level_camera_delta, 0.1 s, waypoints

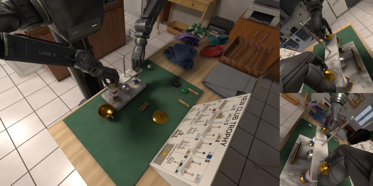R -122 480 428, -1 100 0, 93 0 36, 22, tips 12 15 104, 12 64 105, 5 37 61, -9 34 54, -18 33 47. L -9 479 555, 0 100 1, 26 -1 97, 22, tips 12 -15 104, 13 -64 105, 5 -37 61, -8 -34 53, -18 -33 48. Base. Camera 657, 2 79 61, 100 -3 0

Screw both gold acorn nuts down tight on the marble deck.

R502498498499443500501t500499500i500500500m500500501r500500501l501500502 L501500500500441500501t500500500i500500500m500500500r500500502l501500502 B500500500
